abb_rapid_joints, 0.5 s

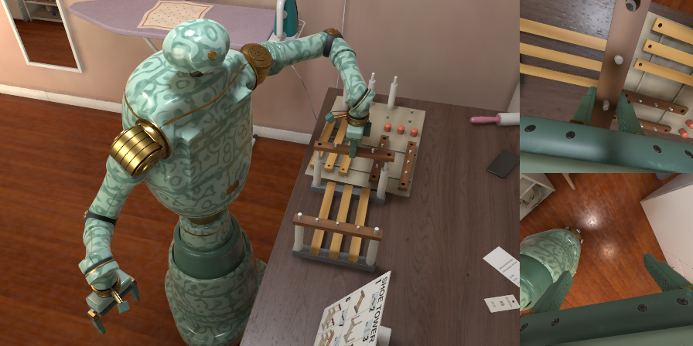R joints -24 11 56 133 141 164 74, 139 -479 120, 0 0 -100, 0 -100 0, 110. L joints 72 76 -74 123 113 -104 -80, 376 347 215, 1 0 -100, -35 94 -1, 31. Torso joints 352. Base. Camera 888 -794 1305, -45 56 -70, 80 60 -3
T_ROB_R: MoveAbsJ [-24.1,11.3,55.7,133.0,140.8,164.5,73.9], vmax, fine, tool0;
T_ROB_R: g_MoveTo 110.0;
T_ROB_L: MoveAbsJ [71.6,75.8,-74.2,123.0,113.1,-103.9,-79.9], vmax, fine, tool0;
T_ROB_L: g_MoveTo 31.1;
Set_torso [352.4];
Set_base [0.0,0.0,0.0];

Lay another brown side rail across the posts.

T_ROB_L: MoveAbsJ [70.6,75.8,-74.6,123.1,112.1,-103.1,-80.1], vmax, fine, tool0;
T_ROB_L: g_MoveTo 0.0;
